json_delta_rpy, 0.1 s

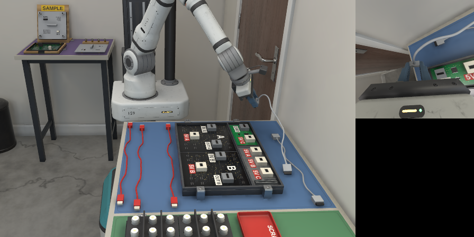R 404 421 938, -24 55 -80, 87 -25 -43, 25. Base. Camera 1584 -26 1460, -89 12 -44, 12 99 2

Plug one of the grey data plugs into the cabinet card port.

{"arm": {"position": {"x": 5.3, "y": -8.0, "z": -2.4}, "rotation": {"roll": 1.5, "pitch": -4.5, "yaw": 1.4}, "grip": 0.01}}
